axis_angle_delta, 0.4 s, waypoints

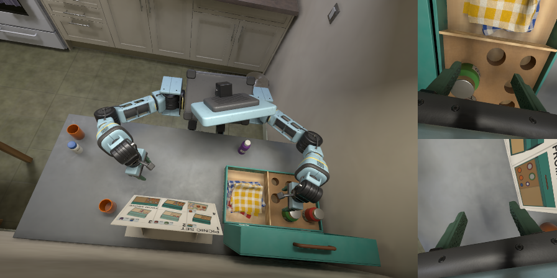R 508 -320 184, 2 24 -97, 99 -14 -1, 72. L 607 345 163, 0 1 -100, -99 13 0, 85. Base. Camera 773 -149 1111, -43 11 -90, -2 99 13

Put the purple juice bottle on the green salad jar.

right position: 0.0 0.0 0.0
left position: -8.2 -9.4 1.0; rotation: -0.09 0.07 0.99 3.7; gripper: 8.3
base: 0.0 0.0 0.0
